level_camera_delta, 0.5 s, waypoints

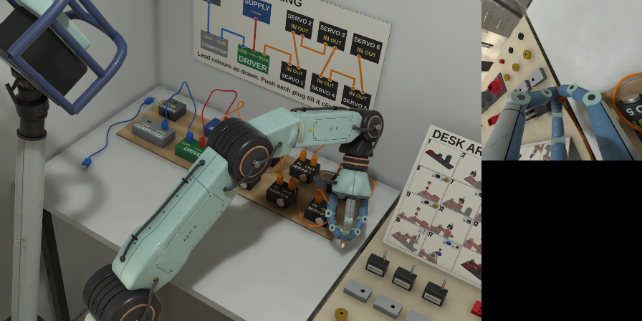R 292 1086 1061, -10 81 -57, 12 58 80, 9, tips 0 -16 145, 10 -4 145, -11 -3 145. Base. Camera 1152, 3 64 77, 100 -5 0

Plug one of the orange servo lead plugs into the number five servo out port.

R497461533552455503514t500511494i465491471m535491473 B500500500
